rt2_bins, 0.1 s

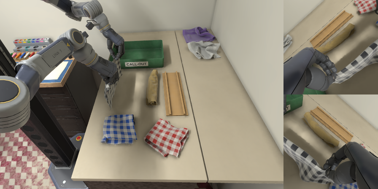R 402 -47 160, -17 10 -98, 98 16 -15, 0, tips 13 41 124, 24 50 126, 6 54 125, -10 43 56, -22 42 51. L 403 146 160, -17 -9 -98, -97 18 15, 0, tips 16 -44 122, 23 -56 125, 6 -54 124, -10 -43 56, -22 -42 51. Base. Camera 602 -631 641, -8 71 -70, 100 4 -7

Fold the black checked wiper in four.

0 122 128 128 128 130 129 255 128 128 128 128 128 128 128 128 128 128 128 128 128 128 128 123 129 127 128 130 127 255 128 128 128 128 128 128 128 128 128 128 128 128 128 128 128 128 128 128
